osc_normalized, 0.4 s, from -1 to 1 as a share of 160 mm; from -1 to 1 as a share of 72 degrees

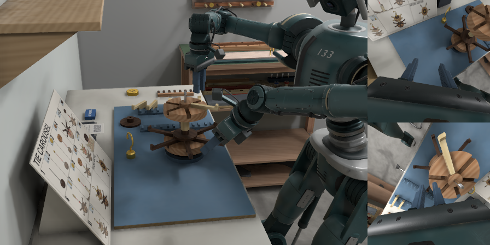R 392 -210 225, 1 1 -100, 74 68 1, 20. L 446 112 196, 43 -47 -78, -74 -67 -1, 52. Base. Camera 759 1068 756, -22 -87 -44, -97 24 1

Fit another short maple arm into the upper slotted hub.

[-0.079, -0.523, -0.208, 0.001, 0.000, -0.187, 0.64, 0.000, 0.000, 0.000, 0.000, 0.000, 0.000, 0.05, 0.000, 0.000, 0.000]
